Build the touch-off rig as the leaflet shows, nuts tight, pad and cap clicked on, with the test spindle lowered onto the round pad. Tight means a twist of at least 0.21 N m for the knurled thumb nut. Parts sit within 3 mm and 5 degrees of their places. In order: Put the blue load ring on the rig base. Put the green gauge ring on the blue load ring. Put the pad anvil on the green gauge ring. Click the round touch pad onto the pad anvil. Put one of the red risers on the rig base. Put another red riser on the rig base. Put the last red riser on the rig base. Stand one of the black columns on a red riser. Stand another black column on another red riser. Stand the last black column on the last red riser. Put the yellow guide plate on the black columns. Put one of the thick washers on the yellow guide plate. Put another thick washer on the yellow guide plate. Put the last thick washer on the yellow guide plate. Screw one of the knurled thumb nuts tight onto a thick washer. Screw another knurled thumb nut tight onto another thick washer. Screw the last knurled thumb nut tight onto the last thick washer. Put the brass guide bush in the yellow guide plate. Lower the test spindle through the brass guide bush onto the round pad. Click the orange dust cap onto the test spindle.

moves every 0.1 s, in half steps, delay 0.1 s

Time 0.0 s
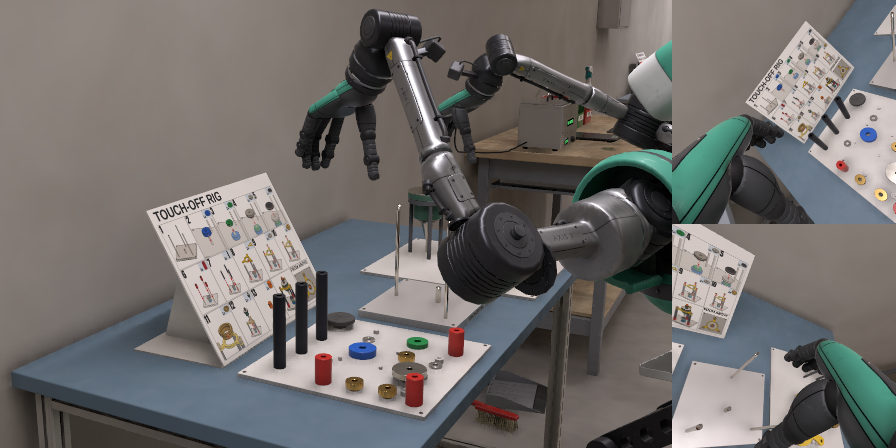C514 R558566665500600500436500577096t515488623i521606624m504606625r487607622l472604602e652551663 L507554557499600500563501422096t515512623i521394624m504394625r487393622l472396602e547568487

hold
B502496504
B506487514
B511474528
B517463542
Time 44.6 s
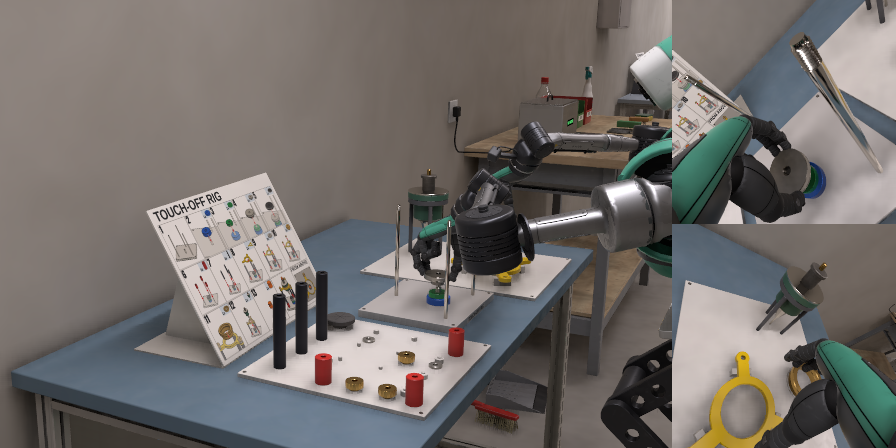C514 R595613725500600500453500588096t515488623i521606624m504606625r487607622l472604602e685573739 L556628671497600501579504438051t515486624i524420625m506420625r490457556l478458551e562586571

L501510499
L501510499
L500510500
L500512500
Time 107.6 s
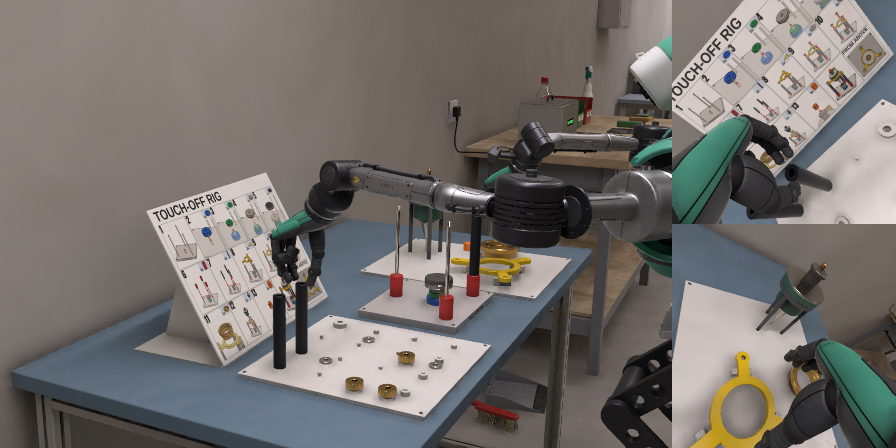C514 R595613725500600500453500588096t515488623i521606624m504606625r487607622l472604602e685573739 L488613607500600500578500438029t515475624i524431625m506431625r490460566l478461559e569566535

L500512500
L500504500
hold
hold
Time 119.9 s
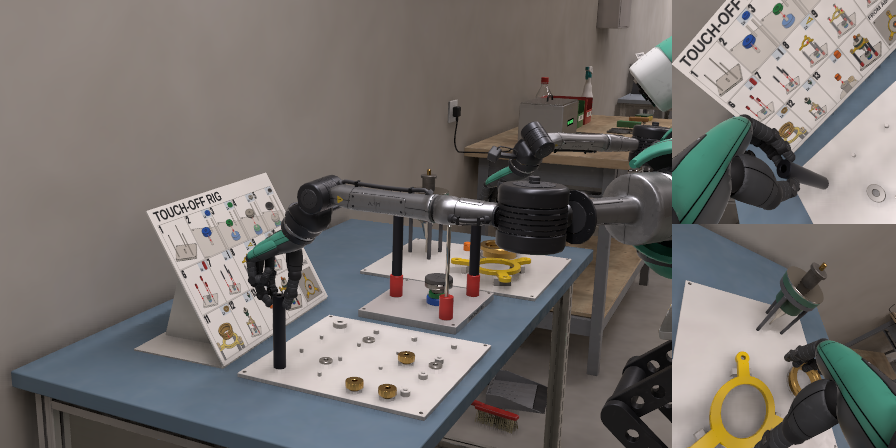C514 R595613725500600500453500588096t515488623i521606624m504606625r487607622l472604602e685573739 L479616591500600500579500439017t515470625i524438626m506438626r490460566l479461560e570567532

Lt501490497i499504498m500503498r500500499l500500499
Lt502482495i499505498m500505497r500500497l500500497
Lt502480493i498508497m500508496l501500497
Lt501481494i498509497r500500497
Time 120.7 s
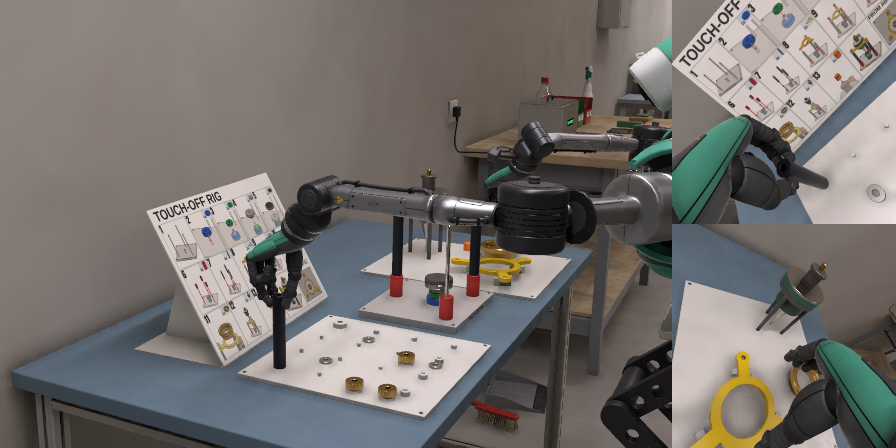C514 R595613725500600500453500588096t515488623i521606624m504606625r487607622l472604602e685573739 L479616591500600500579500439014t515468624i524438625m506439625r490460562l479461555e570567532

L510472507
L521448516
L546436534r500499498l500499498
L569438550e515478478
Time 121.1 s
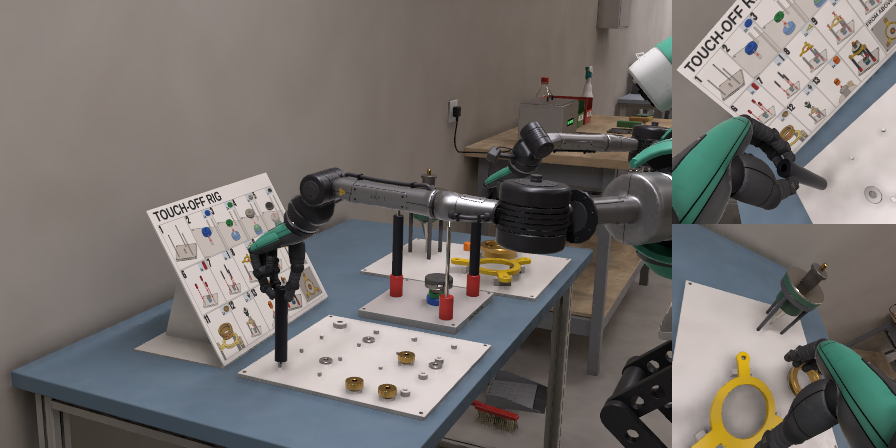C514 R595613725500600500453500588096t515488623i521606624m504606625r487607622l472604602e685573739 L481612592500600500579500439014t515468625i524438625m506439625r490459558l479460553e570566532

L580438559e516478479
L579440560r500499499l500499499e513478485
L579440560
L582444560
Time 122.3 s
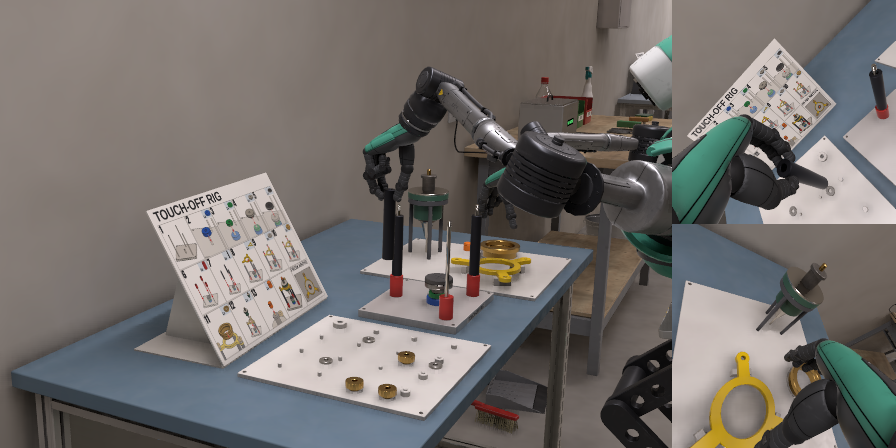C514 R595613725500600500453500588096t515488623i521606624m504606625r487607622l472604602e685572739 L530576627500600499579500439014t515468625i524438625m506439625r490458556l478459551e572552533

L579440560
L579442560e496452554
L576446557e500450555
L569454550499500499500e501458551
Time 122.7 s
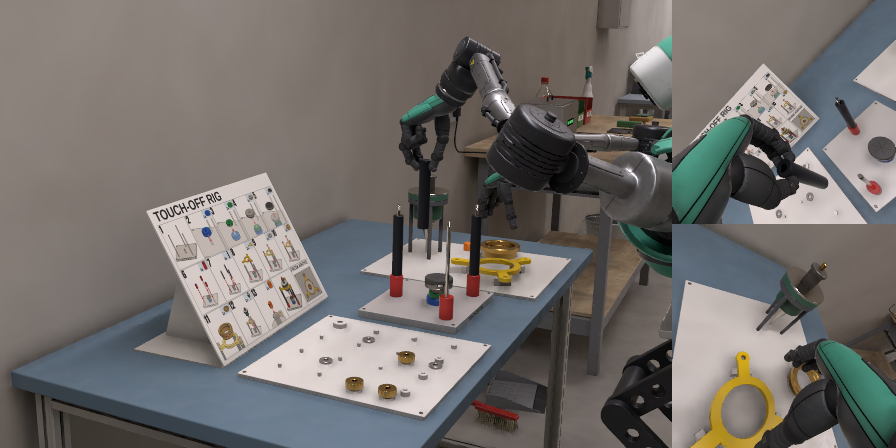C514 R595614725500600500453500588096t515488623i521606624m504606625r487607622l472604602e685573739 L547565639500600499579500439014t515468625i524438625m506439625r490458556l478459551e570544543

L550480535e500476535
L526508519e498494516
L508514506
hold
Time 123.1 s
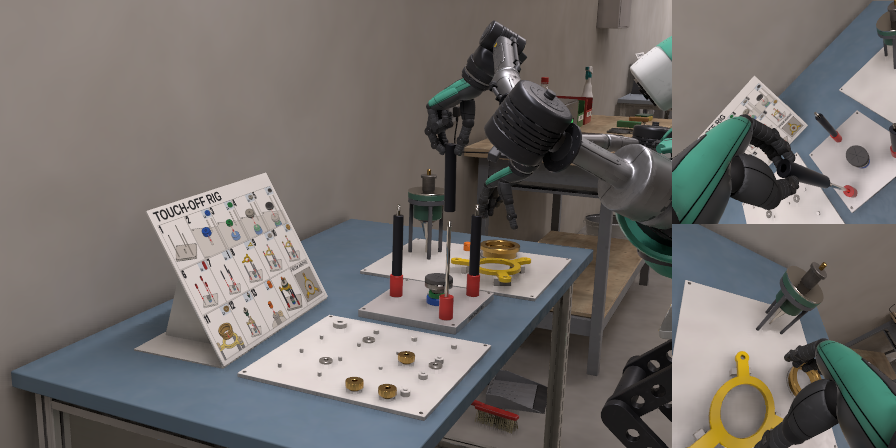C514 R595613726500600500453500588096t515488623i521606624m504606625r487607622l472604602e685573739 L557561647500600498579499439014t515468625i524438625m506439625r490458556l478459551e570538551

hold
hold
hold
L501502499501500501500
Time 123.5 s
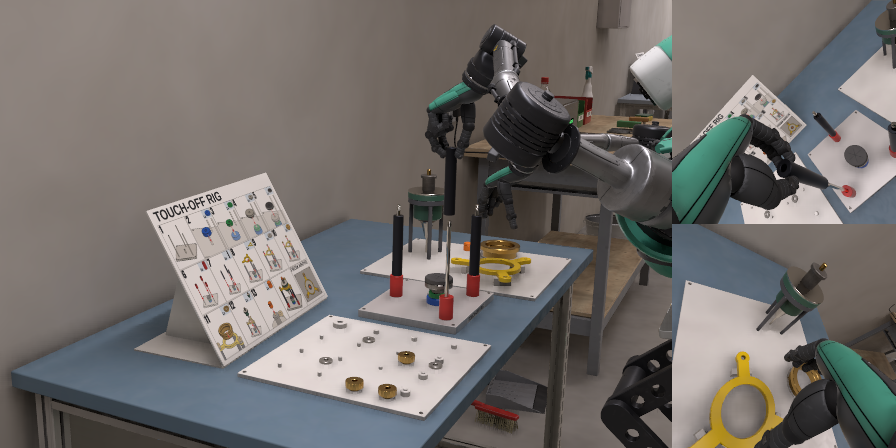C514 R595613725500600500453500588096t515488623i521606624m504606625r487607622l472604602e685573739 L558562647500600498579499439014t515468625i524438625m506439625r490458556l478459551e570538551

L503506497503500500500
L504508496503500500500
L503508497
L501510499
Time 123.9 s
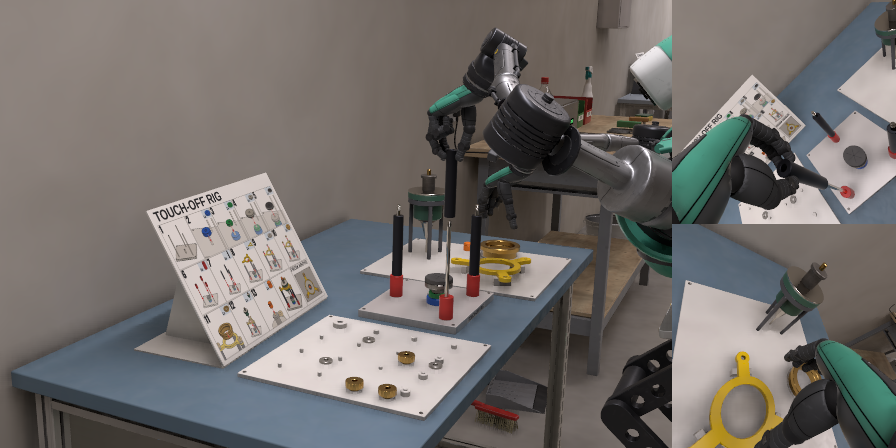C514 R595613725500600500453500588096t515488623i521606624m504606625r487607622l472604602e685573739 L558563647500600500579499439014t515468625i524438625m506439625r490458556l478459551e570539550

L500510500
L501510501
L503508500
L501504499
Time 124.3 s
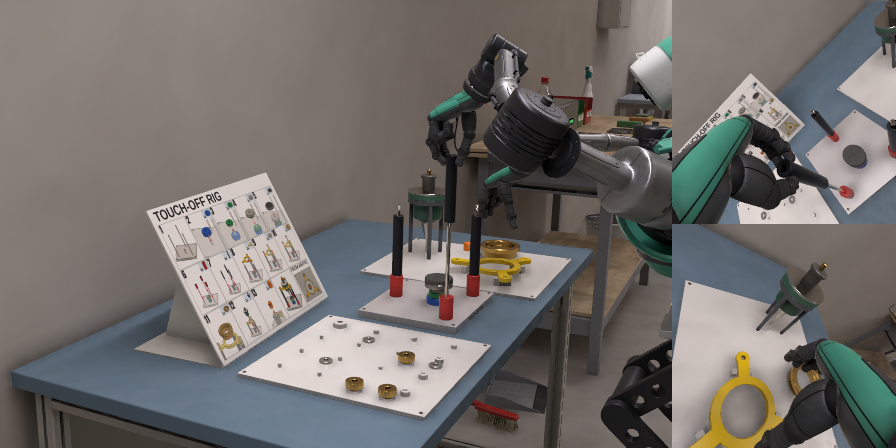C514 R595613725500600500453500588096t515488623i521606624m504606625r487607622l472604602e685573739 L558566647500600500579500439014t515468625i524438625m506439625r490458556l478459551e569540549

hold
hold
L500522500
L500550500
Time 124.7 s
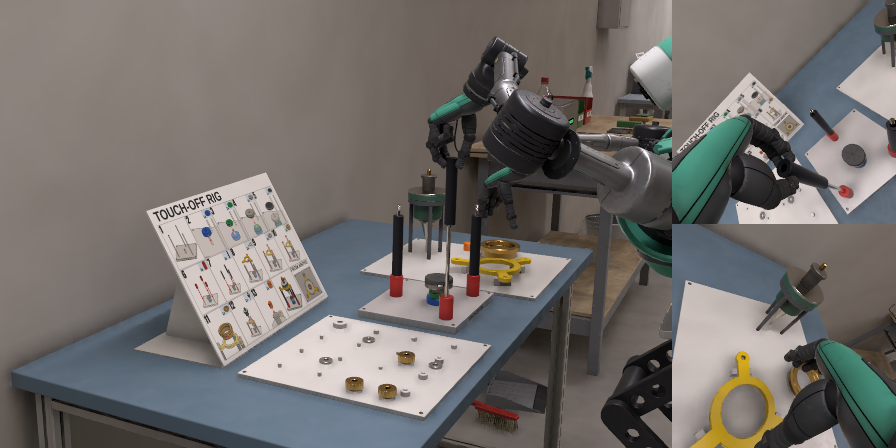C514 R595613725500600500453500588096t515488623i521606624m504606625r487607622l472604602e685573739 L558567647500600500579500439014t515468625i524438625m506439625r490458556l478459551e569540549

L501572499e493524487
L501580499e493526490
L501584499e492530491
L500586500e492530494
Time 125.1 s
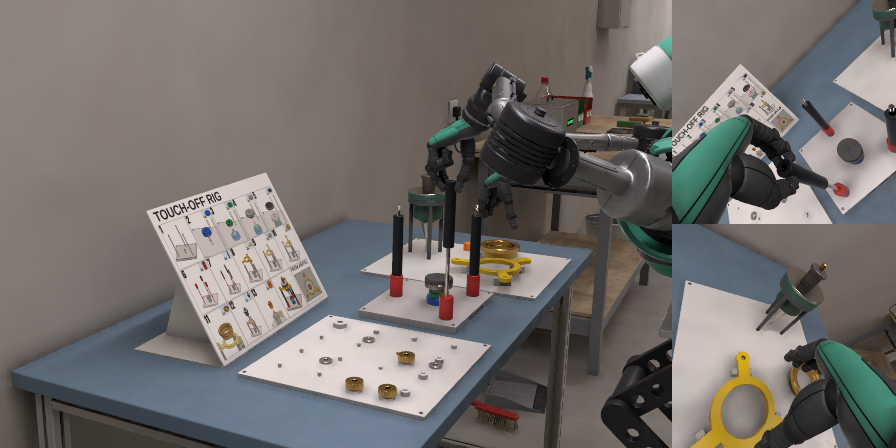C514 R595613725500600500453500588096t515488623i521606624m504606625r487607622l472604602e685572739 L558581647500600500579500439014t515468625i524438625m506439625r490458556l478459551e568545547

L501582501e492530497
L503574500e493526498
L501556499e494522497
L501534499e497512497
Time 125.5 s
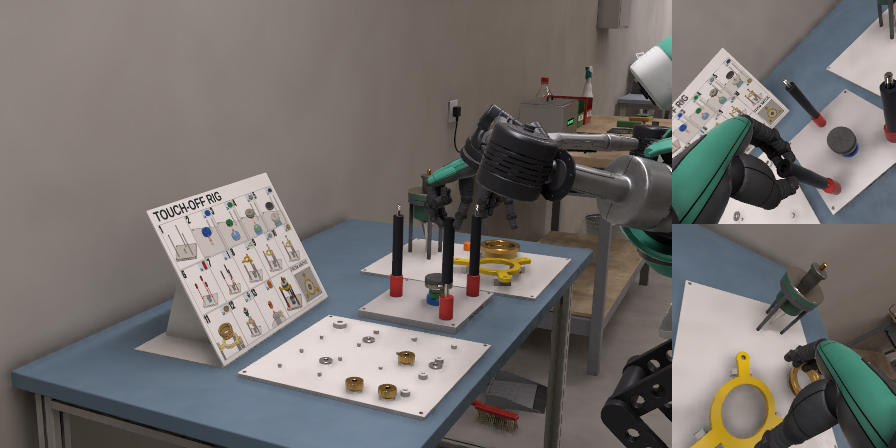C514 R595614725500600500453500588096t515488623i521606624m504606625r487607622l472604602e685573739 L558598647500600500579500439014t515468625i524439625m506439625r490458556l478459551e566551546

L501514499e500502497
hold
L500498500
hold
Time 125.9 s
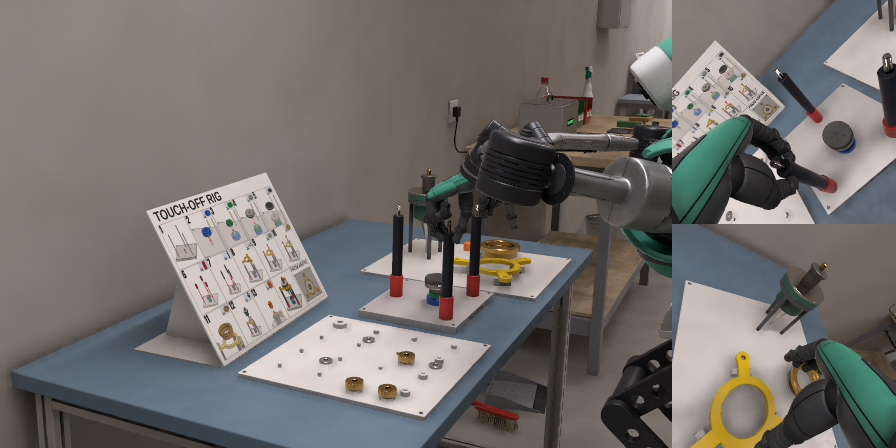C514 R595613725500600500453500588096t515488623i521606624m504606625r487607622l472604602e685573739 L558603647500600500579500439014t515468625i524439625m506439625r490458556l478459551e566553546

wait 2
Rt500499500i500502500
Rt500493497i500508496m500504498r500502499
Rt500485492i500515492m500513493r500509495l500505497
Rt501480487i500519487m500520487r500517489l499512491
Rt500482486i500519486m500519486r500518487l499515488
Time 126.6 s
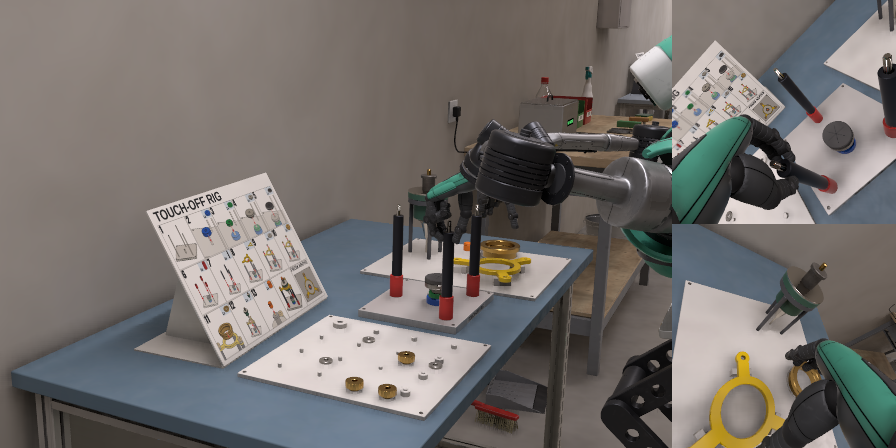C514 R595613725500600500453500588096t515481620i521611622m504611623r487610620l472605602e685573739 L558603647500600500579500439014t515468625i524439625m506439625r490458556l478459551e566553546

Rt499490491i500513489r500511491l498515486
Rt499495495i500506494m500505495r500509493 Lt503482494m500507497r499499499
Rt500499498r500505496l499506493
Ri500500499l499503496
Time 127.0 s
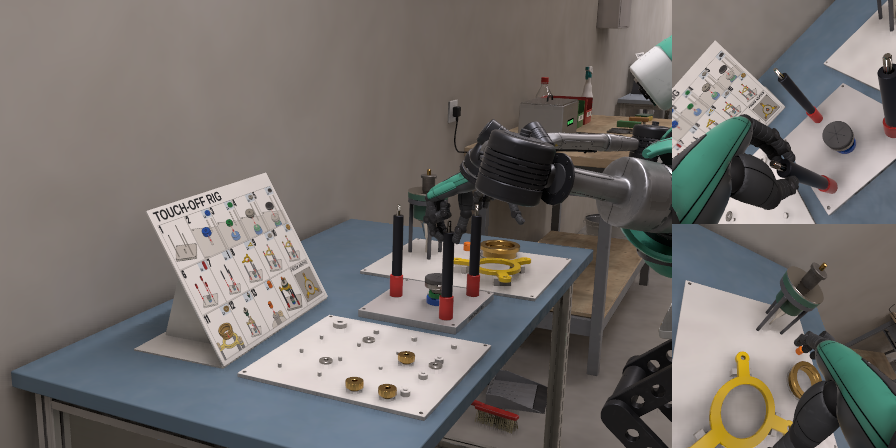C514 R595613725500600500453500588096t515464607i521630608m504630609r487627607l470622587e685573739 L558603647500600500579500439014t515468625i524439625m506439625r490458556l478459551e566553546

R501510499t500505505i500493506m500494506r500494505l502495505 Lt501491498i499505499m500504499
R501532499t500511509i500494505m500489509r500493506l502495506 Lt499500500i500501500m499500500r501500500
R501552499499502499500i500493505m500494504l501495506 L500494500t500501500i500499500m500499500
R501562499t500502502i500494505m500495504r500494504 L500492500t500501500i500498500m500498500
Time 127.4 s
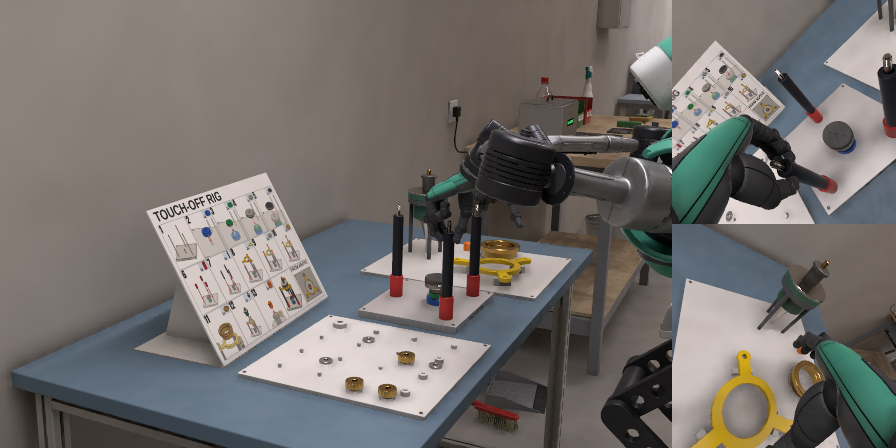C514 R595616725500600500453500588096t515469611i521625612m504625614r487626609l472618591e685573739 L558603647500600500579500439015t515469625i524438626m506439626r490457556l478458551e566553546

R501554499t500499499i500495503l500499501 L500476500t500501500i500498500m500498500
R501540499t500499499i500497502 L501450499t500502500i500497500m500497500
R501520499t500501500r500499501 L489440491t500504500m500497500
R501508499t500502501 L468448478r500502502l500501502
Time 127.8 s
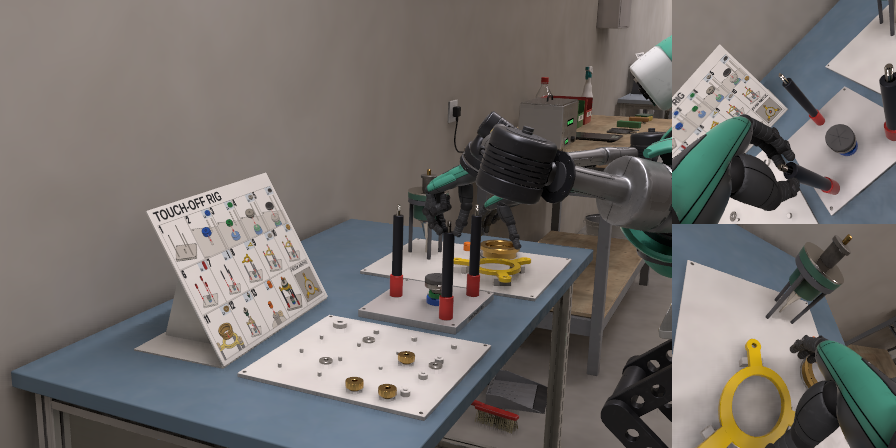C514 R595627725501600499453501588096t515472613i521619616m504620618r487620613l471617593e685577739 L558598647500600500579500439020t515471625i524435626m506436626r491457556l478458551e566551546

Rt500500501m500499499 L446484463r499501503l500501503
Rt500503501i500497501m500498500 L431530453t500500499r499502507l501502506
Rt500501501i500500501m500500499 L424562445l500500504e514536448
Ri500501500m500501500 L421570445m500499500l500500502e517534454
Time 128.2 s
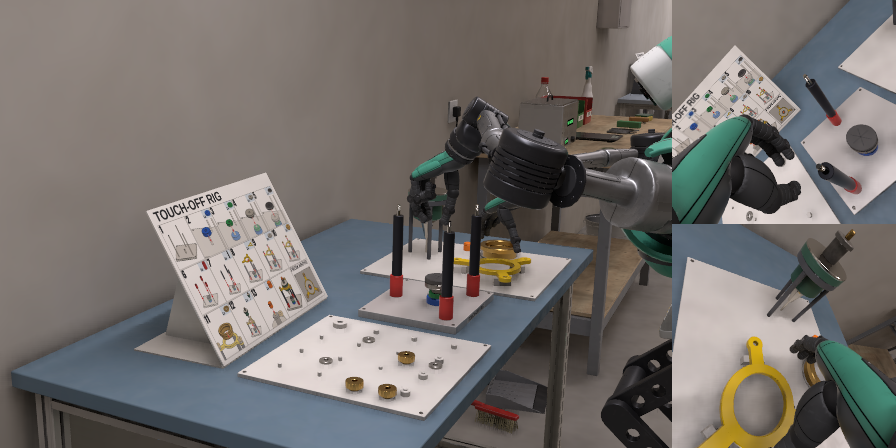C514 R595628725501600499453501588096t515474615i521618616m504619617r487620614l472617593e685577739 L548594641500600500579500439025t515474625i524434626m506434626r490459559l478460554e568553540

Rm500501500 L422570447500500503500r500499503l500500502
L424572448r500500502
L427568448r500500502
L429564451l500500501
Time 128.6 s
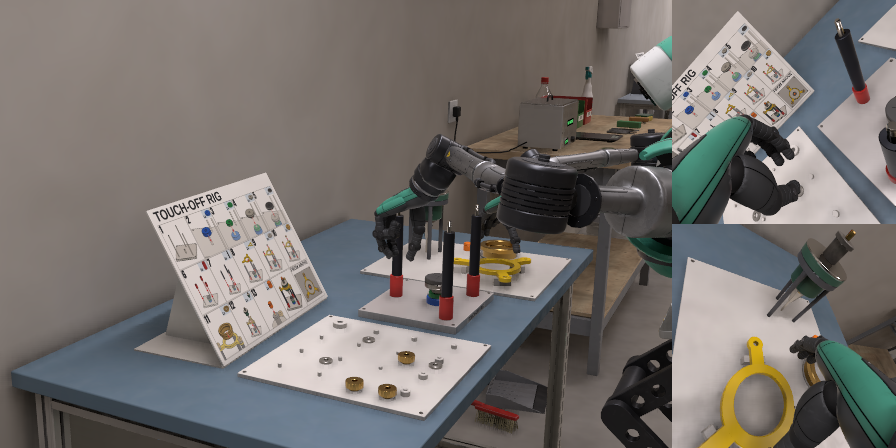C514 R595628725501600499453501588096t515475616i521619616m504620617r487620614l472617593e685577739 L534607631500600500579500438025t515473624i524434626m506433626r490459564l478460557e571561531

L443552460r500500501l501500501
L461536473
L481518485
L493506493l500501501
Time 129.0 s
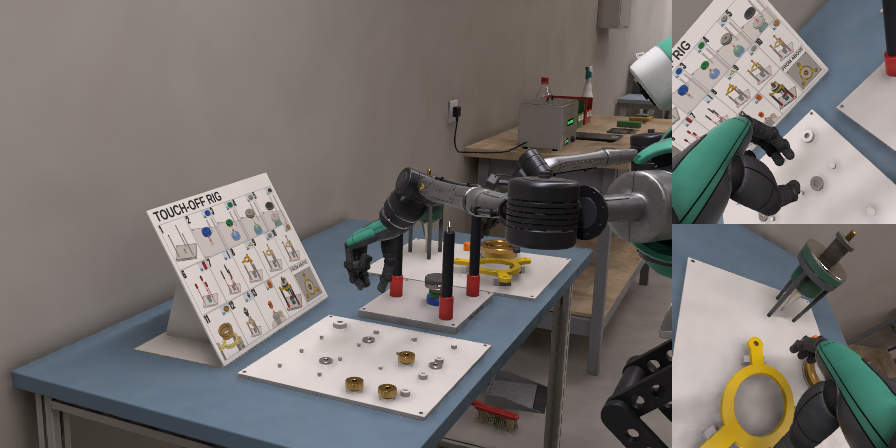C514 R595628725501600500453501588096t515475616i521619616m504620617r487620614l472617593e685577739 L520619622500600500579500438025t515473624i524434626m506433626r490460566l479460559e572565529

L499500499
hold
hold
hold
R499522499
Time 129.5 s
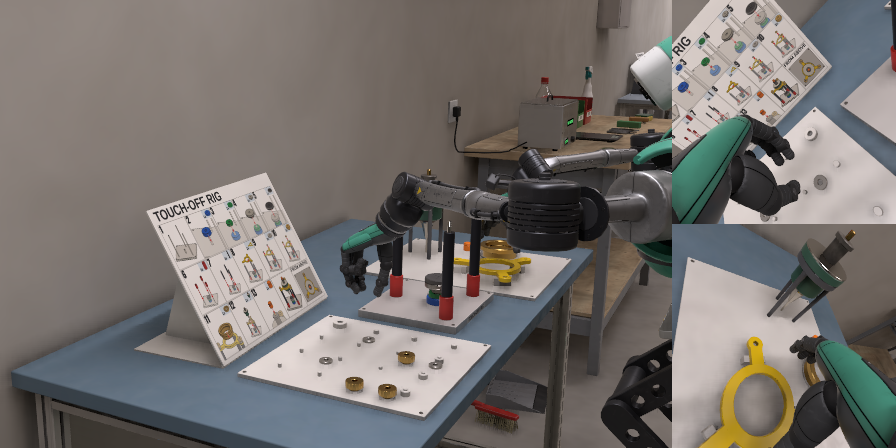C514 R595628725501600500453501588096t515475616i521619616m504620617r487620614l472617593e685577739 L518621621500600500579501439025t515473624i524434626m506433626r490460566l478461560e572565528

R499546499501500501500 L500498500500502500500
R499556499
R500552500
R500544500
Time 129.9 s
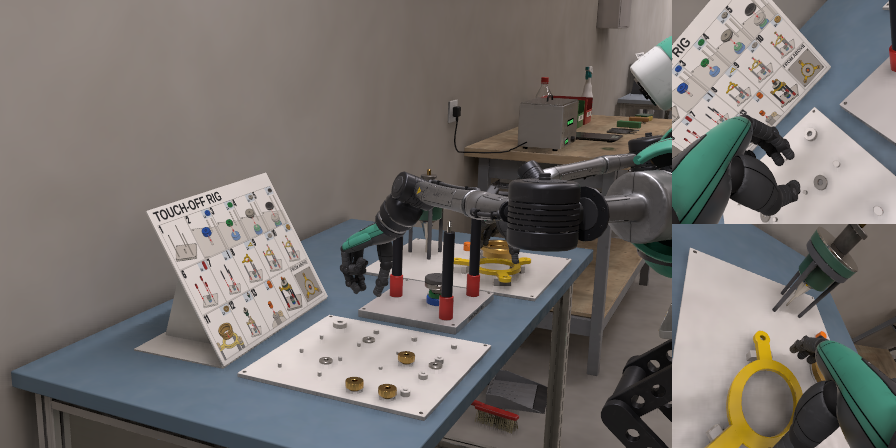C514 R595634725500600500453500588096t515475616i521619616m504620617r487620614l472617593e684579738 L518621621500600500578501438025t515473624i524434626m506433626r490460566l478461560e572565528

R500532500
R500516500
R501506499
hold
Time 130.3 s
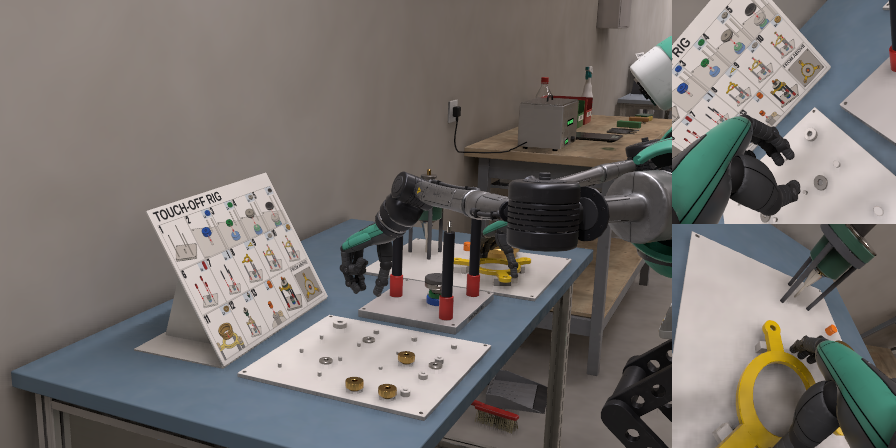C514 R595643725500600500453500588096t515475616i521619616m504620617r487620614l472617593e684582738 L518621621500600500578501438025t515473624i524434626m506433626r490460566l478461560e572565528

hold
Rt500502501i500495503m500497502r500497502l500497503
Rt500505503i500493504m500495503r500495503l500495504
R503500500m500495504r500495503l500495504
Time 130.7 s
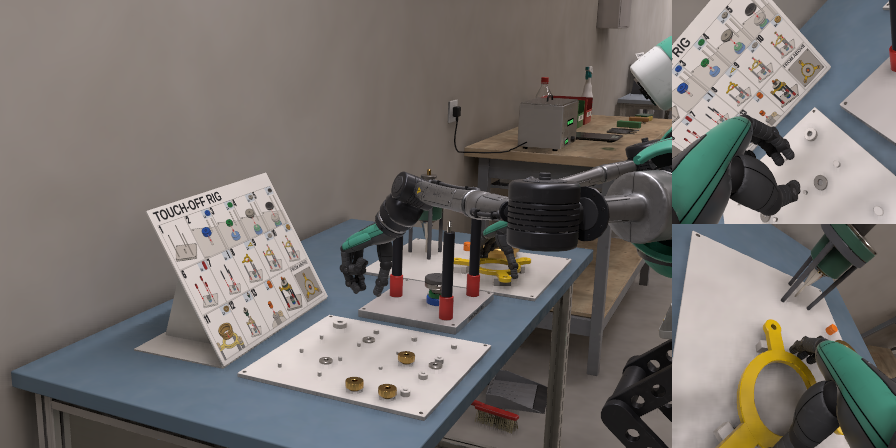C514 R595643725500600500453500588096t515475616i521618617m504619618r487619614l472616593e684582738 L518621621500600500578501438025t515473624i524434626m506433626r490460566l478461560e572565528

Ri500495503m500495503r500496503l500495504
Ri500496503m500495503r500496503l500495504
R500498500t500499500i500501500m500494503r500496503
Rt500497498m500495503r500495503l500495504
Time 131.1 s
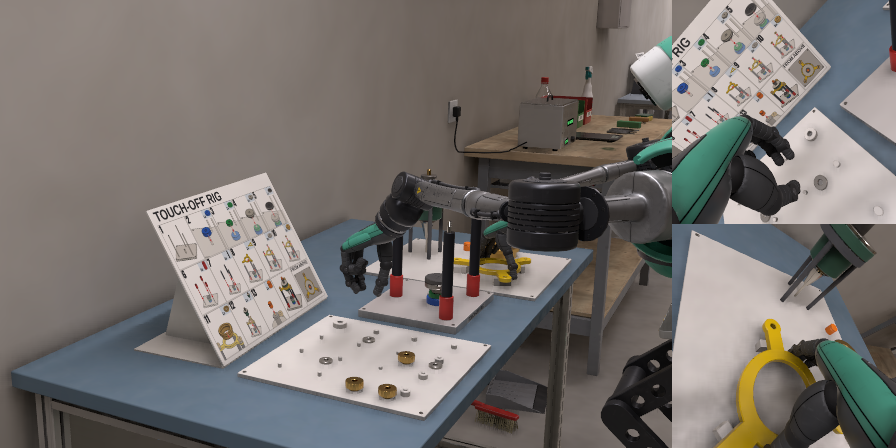C514 R595643725500600500453500589096t515479619i521613621m504611622r488613619l472608600e684582738 L518621621500600500578501438025t515473624i524434626m506433626r490460566l478461560e572565528

Ri500500499m500495502r500494503l500494504
Rm500495501r500494502
Ri500498501m500499500l500499501
Rt500508503i500494502m500498500
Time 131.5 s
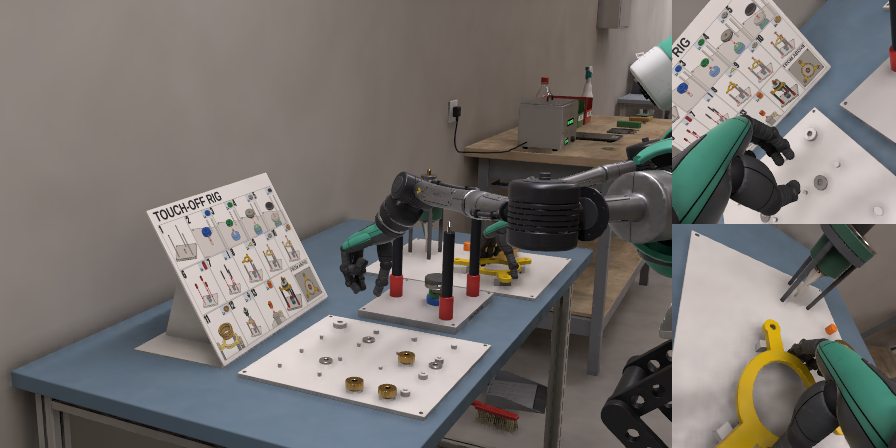C514 R595643725500600500453500589096t515477617i521613620m504606625r488606622l472602604e684582738 L518621621500600500578501438025t515473624i524434626m506433626r490460566l478461560e572565528

Rt500516506i500490504m500497501
Rt500522507i500488504m500494501
Rt500518505m500493501
Rt500518504i499484505m500489502r500497500l500499501
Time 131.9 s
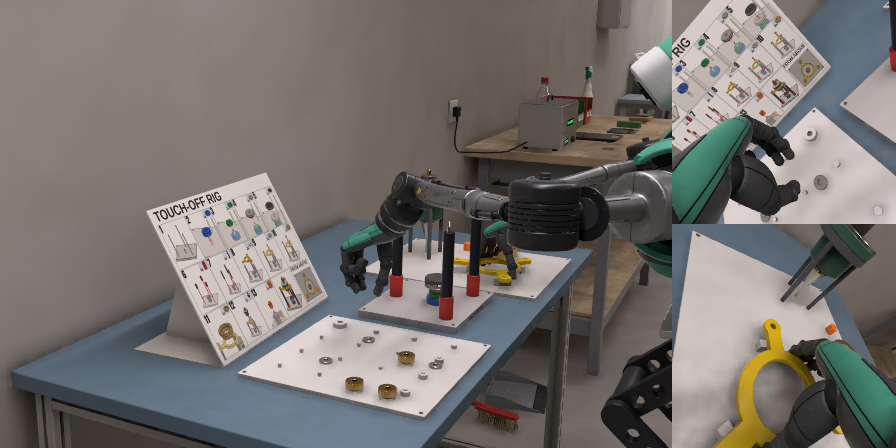C514 R595643724500600500453500588096t515483620i521611621m504607625r488605622l472602604e684582738 L518621621500600501578501438025t515473624i524434626m506433626r490460566l478461560e572565528

Rr500497501
Rt500517503i499483505m500488501r500496501
R499498501
R499474501
R500444500
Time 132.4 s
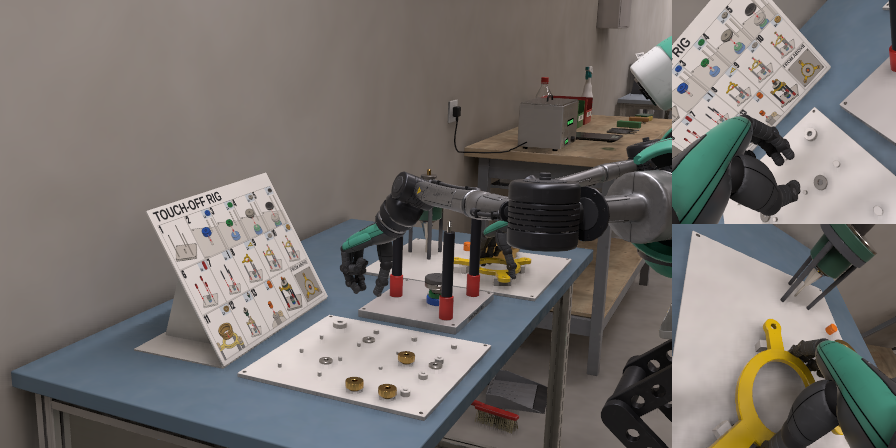C514 R595642725500600499453501588096t516484621i521611621m504607625r487604622l472601604e684582738 L518621621500600500578501438025t515473624i524434626m506433626r490460566l478461560e572565528

R500414500t497516503
R499396499
R499386499
R497386497
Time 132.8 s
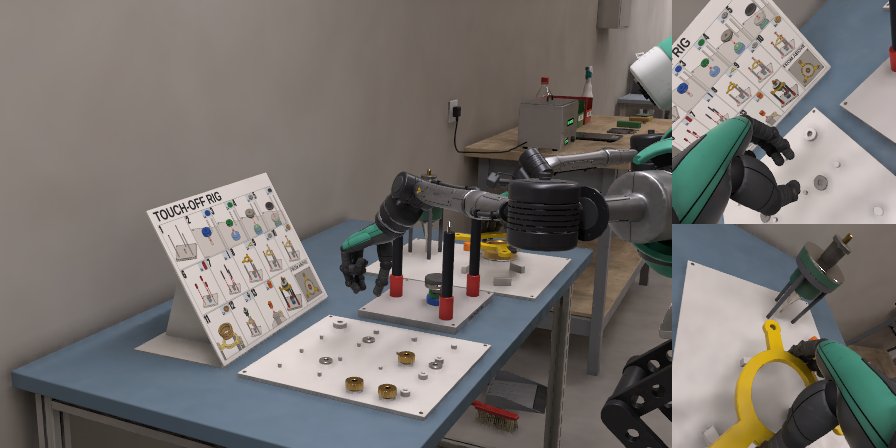C514 R595627725500600500453500589096t517484621i521611621m503606625r487604622l472601604e685577739 L518621621500600500578501438025t515473624i524434626m506433626r490460566l478461560e572565528

R495388494t496516503i499483505m501489502r501498500
R489392486
R476402465e446466496
R462418445t496515503r501496501
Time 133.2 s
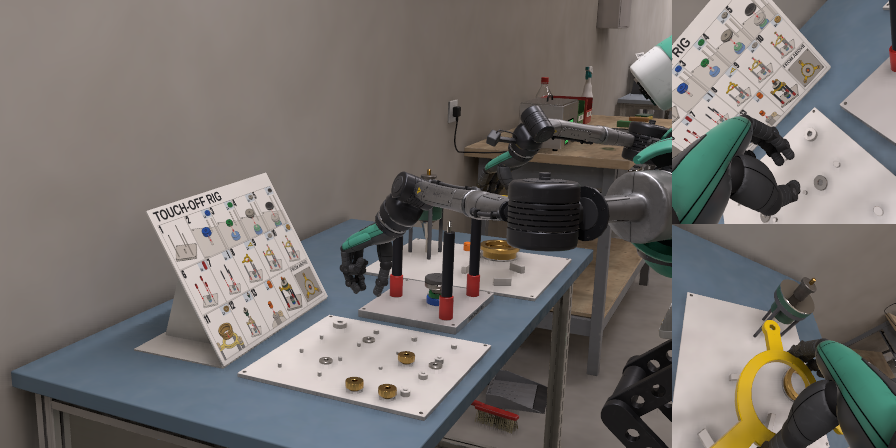C514 R593602723500600500453500588096t515484621i522611622m504607625r487604622l472601604e681572739 L518621621500600500578501438025t515473624i524434626m506433626r490460566l478461560e572565528

R447444426e407464480
R439468415e405454472
R436482412e409440462
R438486410e417428452
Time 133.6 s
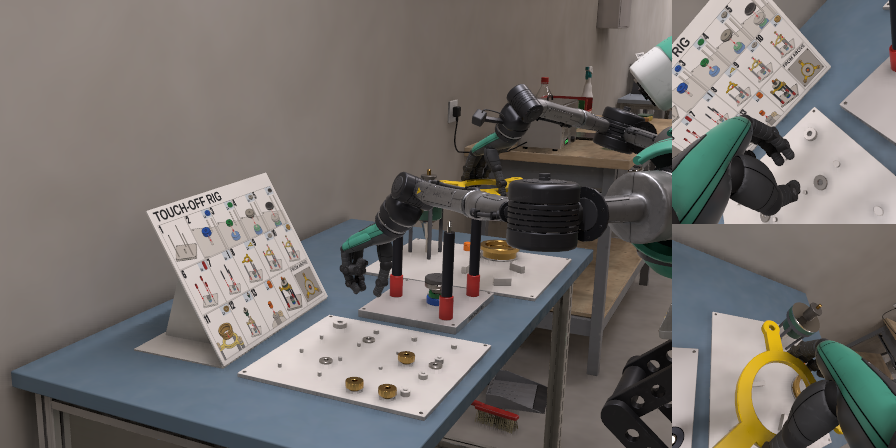C514 R582592707501600500453500588096t514483620i522610622m504606625r488603622l472601604e664563735 L518621621500600500578500438025t515473624i524434626m506433626r490460566l478461560e572566528

R438486410t498515503m501489501e424424445
R438488410e427428434
R436488409e427440426
R438488410e431464427
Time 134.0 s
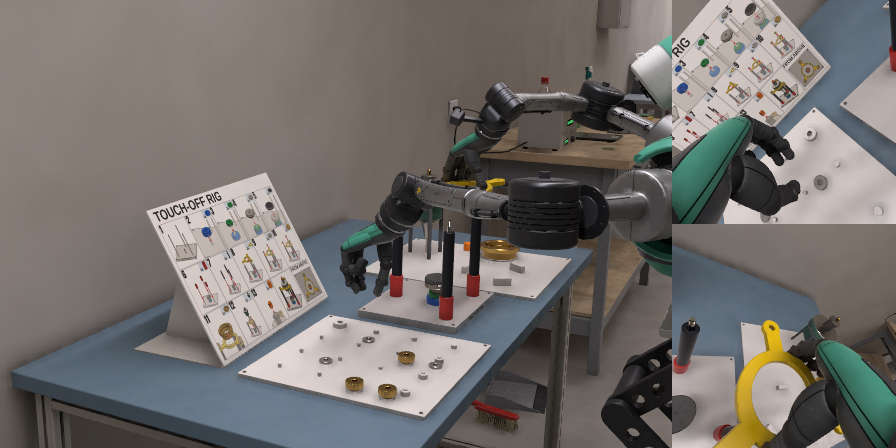C514 R569590689501600501454500589096t514483620i522610622m504606625r488603622l472601604e647549724 L518621621500600500578501438025t515473624i524434626m506433626r490460566l478461560e572565528

R440492416e437468422
R446492425500498503500e447474426
R466510449t499514503i498483505e466490452 L503498500
R487524474e481508480
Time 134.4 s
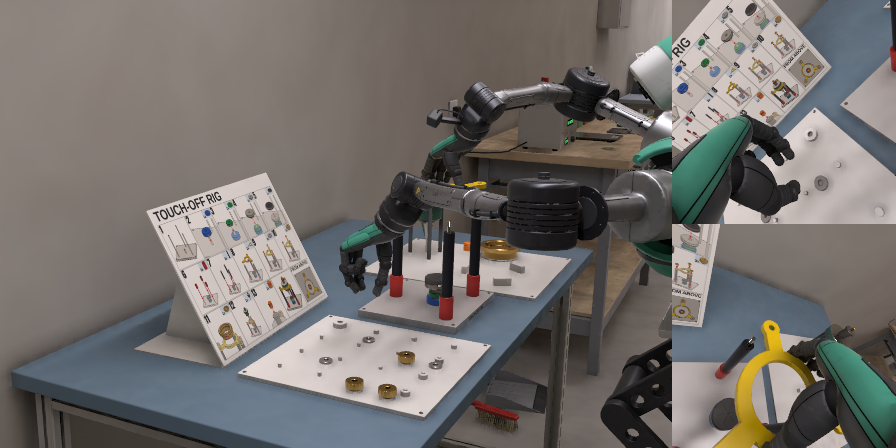C514 R556589672501600501453500588096t514483620i522610622m504606625r488603622l472601604e633541708 L518621621500600500578501438025t515473624i524434626m506433626r490460566l478461560e572565528

R497518494
hold
hold
hold
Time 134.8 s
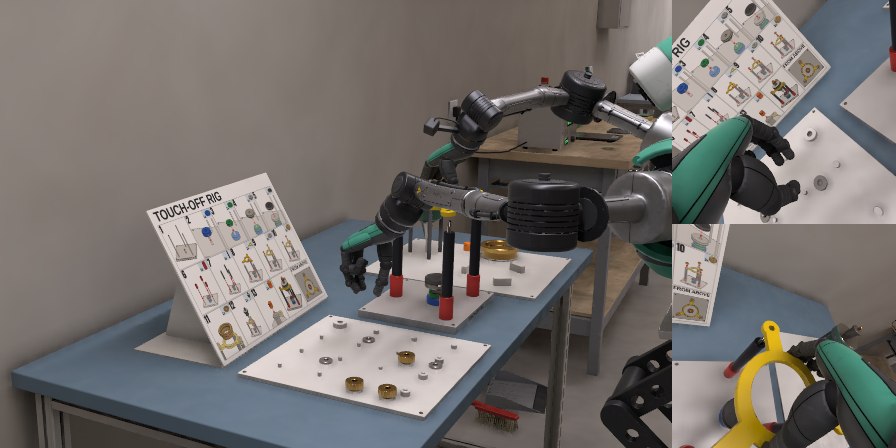C514 R555592671500600501453499588096t515483620i522610622m504606625r488603622l472601604e631542705 L518621621500600500578501438025t515473624i524434626m506433626r490460566l478461560e572566528

hold
hold
R501502501499500501500
R503506503498500504500
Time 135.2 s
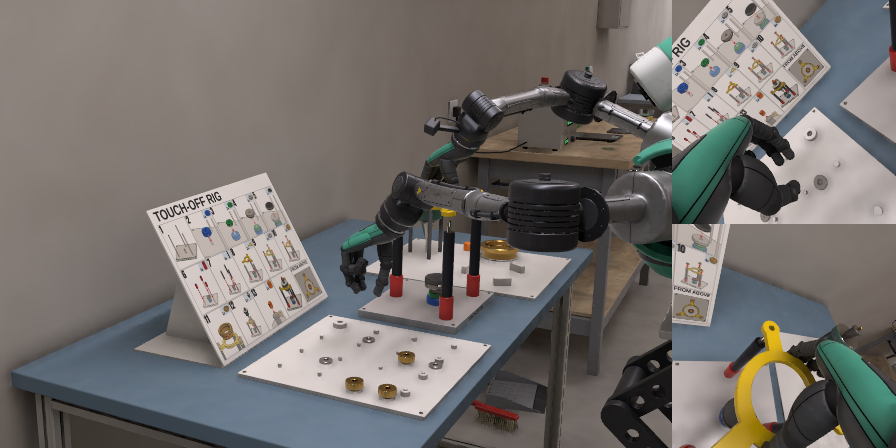C514 R556592670500600501453499588096t515483620i522610622m504606625r488603622l472601604e631542705 L518621621500600500578501438025t515473624i524434626m506433626r490460566l478461560e572566528

R504508502497500506500
R504510502496500507500
R504510502
R503510500
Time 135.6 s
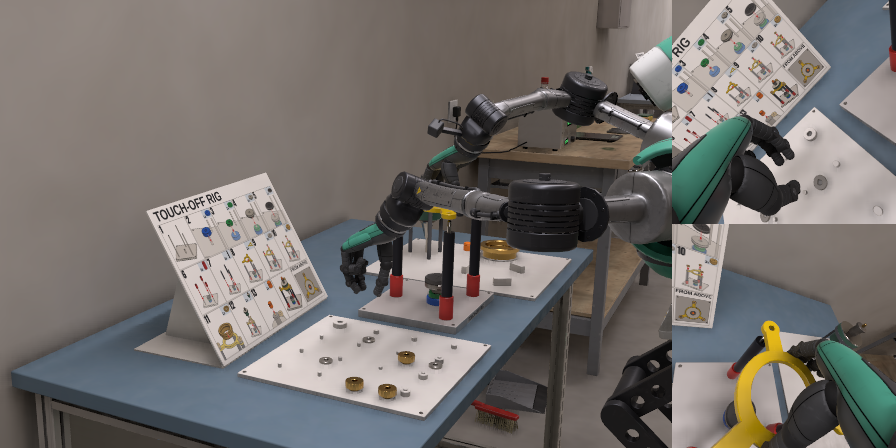C514 R556594671496600499453500588096t515483620i522610622m504606625r488603622l472601604e632543708 L518621621500600500578501438025t515473624i524434626m506433626r490460566l478461560e572566528

R501510499
R501510499
R500510500
R501510501
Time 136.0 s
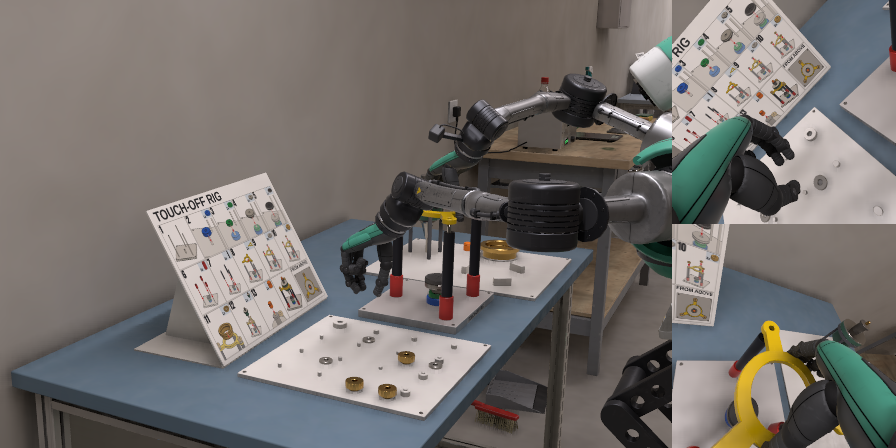C514 R556597671496600498453500588096t515483620i522610622m504606625r488603622l472601604e632544708 L518621621500600500578501438025t515473624i524434626m506433626r490460566l478461560e572566528

R501510501
R500510500499500501500
R500510500
R501510499i497482505r501496501
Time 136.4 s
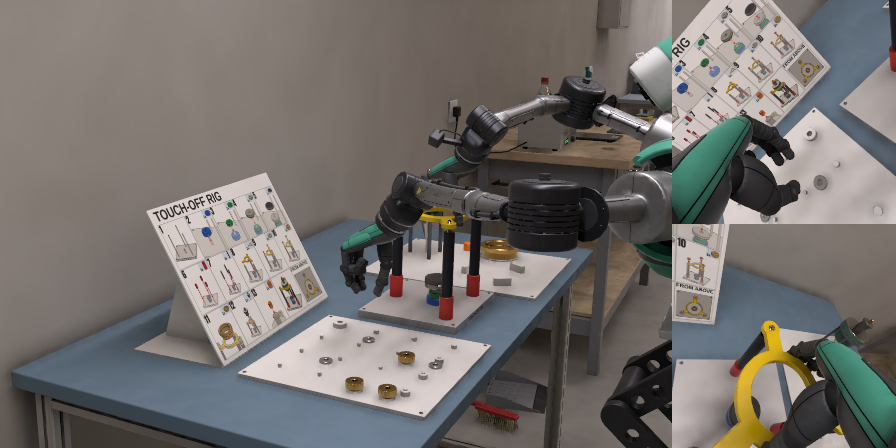C514 R556599671495600497453500588096t515483620i522610622m504606625r488603622l472601604e632545709 L518621621500600500578501438025t515473624i524434626m506433626r490460566l478461560e572566528

R501510499
R501510499
hold
hold
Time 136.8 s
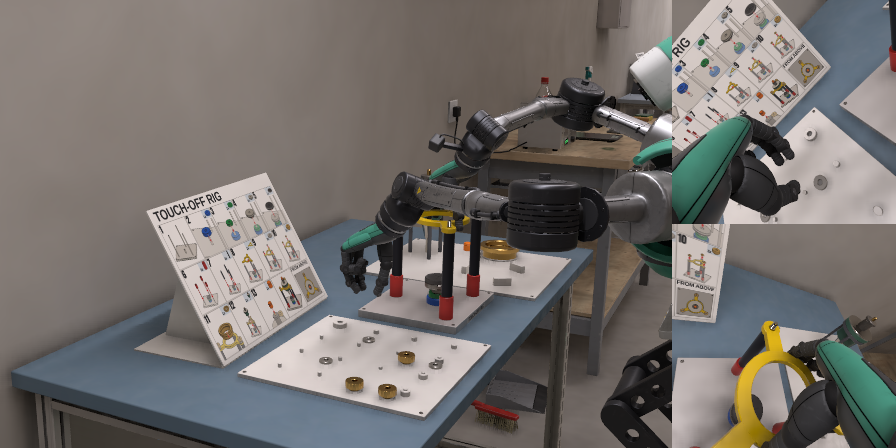C514 R556601671495600497453500588096t515483620i521610622m504606625r488603622l472601604e632546709 L518621621500600500578501438025t515473624i524434626m506433626r490460566l478461560e572566528

hold
Lt500502501i500496501m500502499
Lt500511502i499485502m499512490
Lt500525502i495472501m499522473
Lt500533499i495468498m500520460
Lt500528497i494476496m501510462
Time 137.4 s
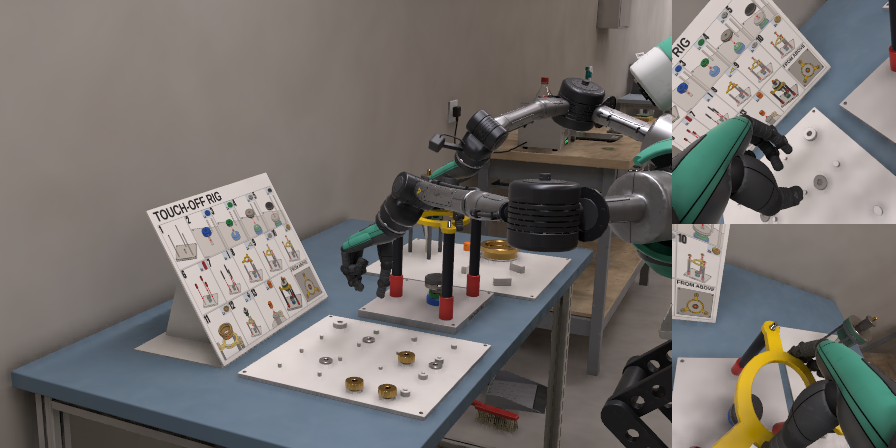C514 R556601671495600497453500588096t515483620i521610622m504606625r488603622l472601604e632546709 L518621621500600500578501438032t515480626i523424628m505441619r490460566l478461560e572566528

Li495488496m501503480
Lm501501493
Lm500500496
hold
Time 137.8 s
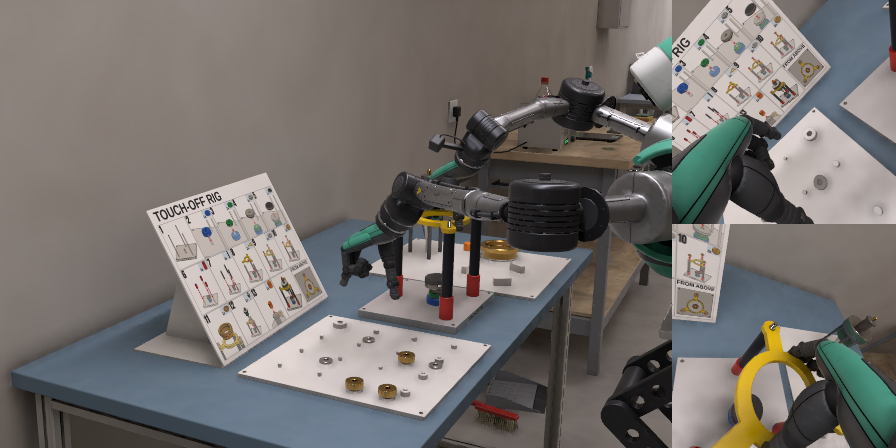C514 R556601671495600497453500588096t515483620i521610622m504606625r488603622l472601604e632546709 L518621621500600500578501438071t515512623i515395624m506457578r490460566l478461560e572566528

hold
Rt499508502i499489503m501493501r501497501 L500522500t500491501i500511502e497500506
Rt500501500i500498500m500499500r500499500 L500544500t500485502i500517501e496506507
R500498500t500499500i500501500m500501500r500501500l500501499 L500560500t500485499i500517496e496510507
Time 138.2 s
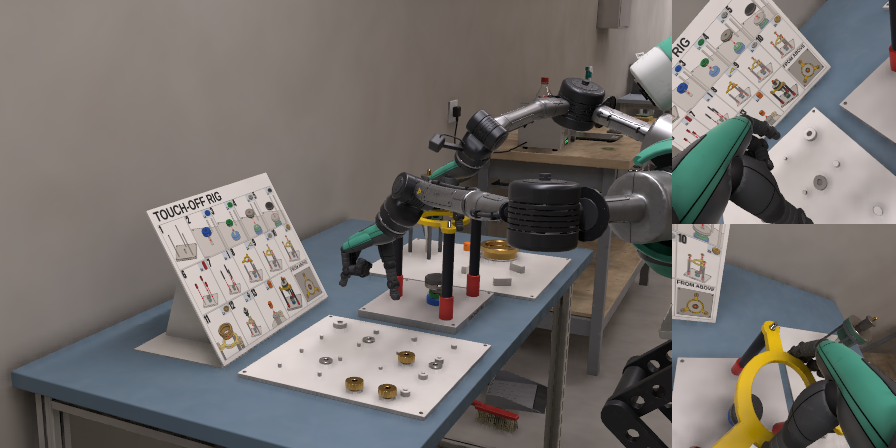C514 R556601671495600497453500588096t515483620i521610622m504606625r488603622l472601604e632546709 L518621621500600501578501438071t515512623i515394623m506457574r490460566l478461560e572566528

R500492500t500499499i500502499m500501499r500502500l500502499 L500560500t500488494i500513489
R500466500t500499499i500502499m500502499r500503500l500503498 L501546499t500489486i501512483
R503444506499500499500t500498498i500502498m500502498r500503499l500503498 L503532500t501490485i501510488
R514442536497500497500t499495497i500506496m500510494r500510495l500508494 Lt501491488i501509494
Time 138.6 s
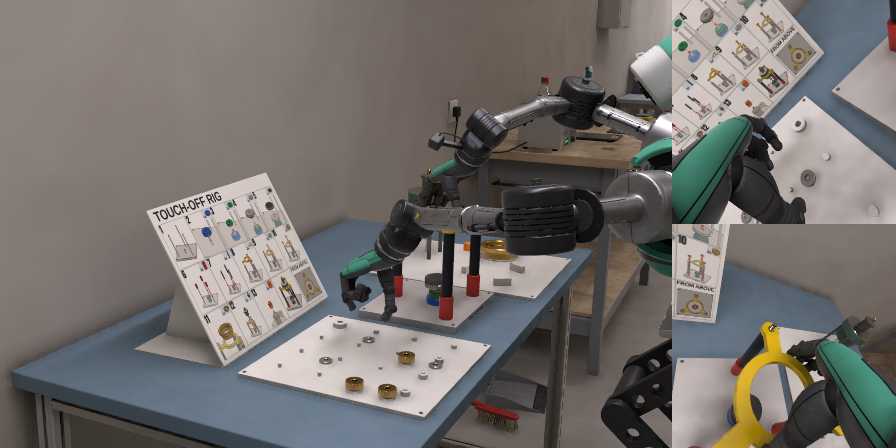C514 R556599671495600497453500588096t516480619i521612621m504609624r488605622l471603603e632545709 L518634621500600500578500438038t515491618i515420614m506457574r490460566l478461560e571568530

R529460572495500494500t499494496i500506495m500511493r500511493l500510493 L503504500i501503499
R539478597492500494500t499496498i500504497r500511493l500509494 Li500504500
R545490606492500494500t500499499m500503498l499509493 Lt500495500i500502500
R543500607495500494500 Lt500497500i500503499
